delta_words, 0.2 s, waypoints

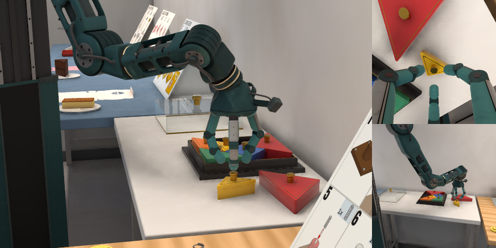R 89 361 1204, 0 100 0, -90 0 -44, 40, tips 0 -28 152, 25 14 152, -24 14 152. Base. Camera 439, 0 23 97, 100 2 0

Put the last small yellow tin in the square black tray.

R left 1 down 6 tipaway 0 close 5t500504500i496498500m504498500 B501500500
